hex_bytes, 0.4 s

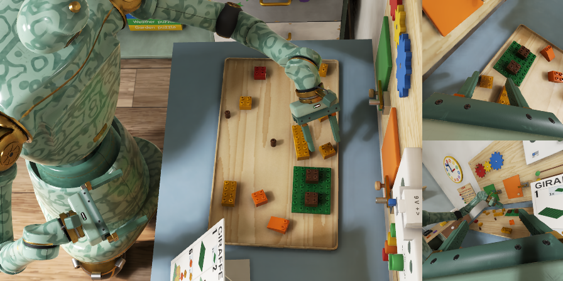R -313 1377 638, 87 7 49, 47 17 -86, 110. L 132 1574 862, 22 77 -60, -94 1 -34, 58. Base. Camera 2356, -8 87 49, 100 10 0

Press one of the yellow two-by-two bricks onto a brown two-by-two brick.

8008008008008008000007AA7C27DF83F80B7AE784800800800
